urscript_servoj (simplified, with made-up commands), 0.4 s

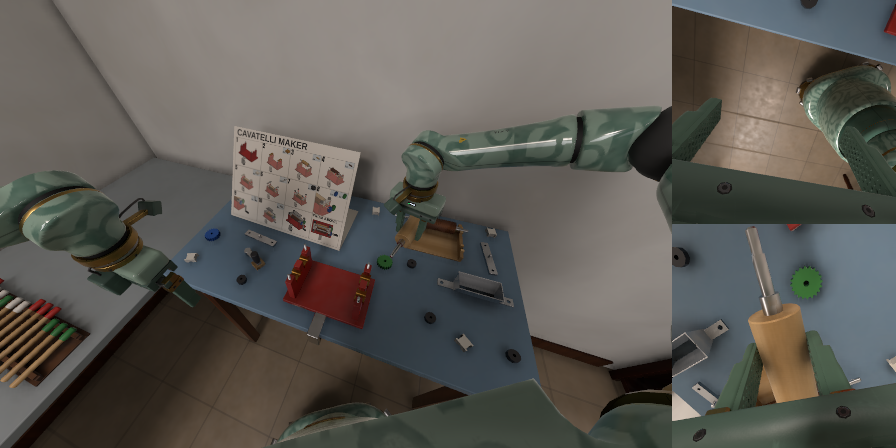R joints 109 46 -120 101 -110 86 -104, 474 -269 148, -6 -6 -100, 75 65 -8, 41. L joints 122 57 -126 126 -111 83 10, 392 260 193, 1 -1 -100, -50 -87 1, 110. Torso joints 331. Base. Camera 146 -15 586, 66 -13 -74, -19 -98 0
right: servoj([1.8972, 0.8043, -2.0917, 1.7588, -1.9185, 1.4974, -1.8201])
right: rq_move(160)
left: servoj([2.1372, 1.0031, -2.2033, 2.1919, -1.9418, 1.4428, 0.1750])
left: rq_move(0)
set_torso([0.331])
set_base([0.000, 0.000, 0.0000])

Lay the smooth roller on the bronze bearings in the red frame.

right: servoj([2.0005, 0.6433, -2.1178, 1.9102, -1.9434, 1.5349, -2.2401])
right: rq_move(184)
left: servoj([2.1375, 1.0043, -2.2034, 2.1929, -1.9423, 1.4425, 0.1753])
set_base([0.000, 0.000, 0.0002])
